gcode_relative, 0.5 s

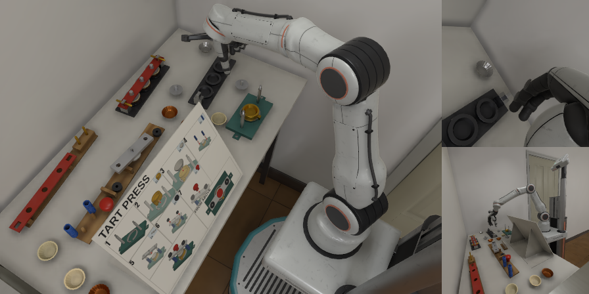R 623 -299 114, -12 -8 -99, 50 -87 1, 73, tips 22 22 177, 34 119 178, 9 115 178, -14 57 94, -31 56 85. Base. Camera 152 467 973, 29 -45 -84, -83 -56 2

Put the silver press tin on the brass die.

G91 G1 X49.3 Y-29.1 Z-4.7 A-0.5 B1.0 C20.0 S67.3
M100 (thumb) -0.7 0.9 -0.2
M100 (index) -0.2 -3.9 0.0
M100 (middle) 0.0 -2.4 0.0
M100 (ring) 0.0 -0.1 0.3
M100 (little) 0.3 0.0 0.2
